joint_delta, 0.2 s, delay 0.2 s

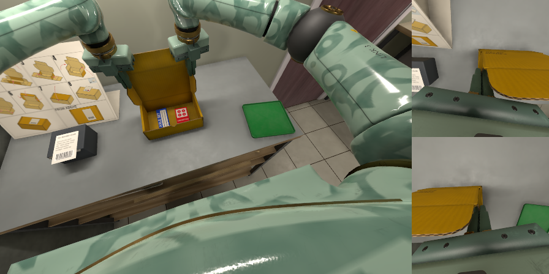R joints 93 20 -81 75 116 -113 81, 585 -103 201, 9 0 -100, 18 -98 2, 2. L joints 98 23 -90 76 119 -105 76, 586 121 201, 9 0 -100, -19 -98 -2, 2. Torso joints 310. Base. Camera 139 -19 546, 45 -14 -88, -30 -96 0

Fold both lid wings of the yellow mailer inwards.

R497520482570411568652498 L503515476562417565660499 B500500500
